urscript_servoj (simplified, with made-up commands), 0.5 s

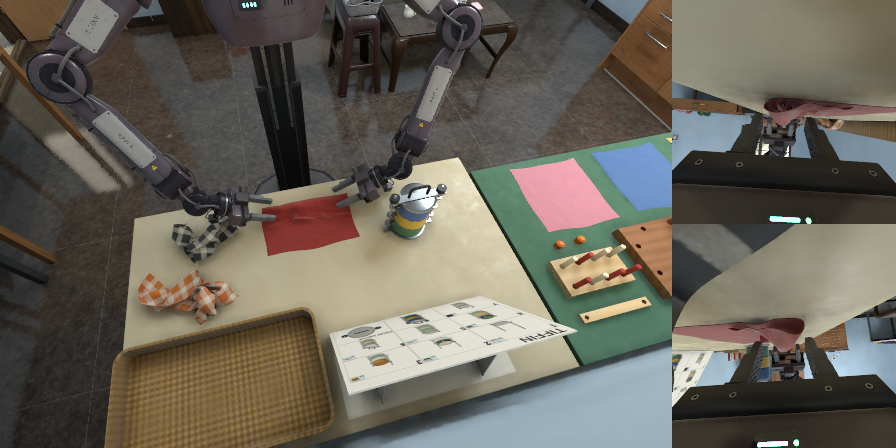R joints 55 49 -118 82 1 36 -143, 375 -110 33, 0 87 -50, -100 0 0, 52. L joints 52 47 -117 78 3 40 -142, 378 106 30, -1 -89 -45, 100 -1 0, 52. Torso joints 845. Base. Camera 935 -48 844, -49 13 -86, 24 97 1
right: servoj([0.9527, 0.8585, -2.0555, 1.4265, 0.0101, 0.6250, -2.4936])
right: rq_move(135)
left: servoj([0.9156, 0.8234, -2.0384, 1.3556, 0.0499, 0.7040, -2.4841])
left: rq_move(135)
set_torso([0.845])
set_base([0.000, 0.000, 0.0000])

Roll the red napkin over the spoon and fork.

right: servoj([0.9139, 0.8157, -2.0462, 1.3644, 0.0303, 0.6359, -2.4925])
left: servoj([0.8814, 0.7845, -2.0288, 1.3015, 0.0663, 0.7124, -2.4828])
set_base([0.000, 0.000, -0.0002])
